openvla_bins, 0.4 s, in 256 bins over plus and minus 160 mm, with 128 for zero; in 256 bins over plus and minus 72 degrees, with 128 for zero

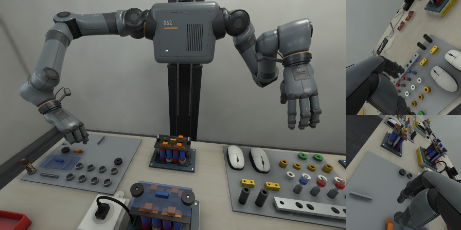R -352 97 582, 2 85 52, 88 24 -42, 8, tips 17 29 124, 25 63 125, 6 44 75, -13 40 66. L 360 -10 474, 30 76 58, 21 -64 74, 96, tips 17 13 122, 29 -106 123, 6 -107 125, -18 -107 121. Base. Camera 1190, -2 -85 -52

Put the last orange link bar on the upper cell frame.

108 140 136 128 128 128 22 128 128 128 128 128 128 128 128 128 128 128 128 128 128 128 128 128 128 255 128 128 128 128 128 128 128 128 128 128 128 128 128 128 128
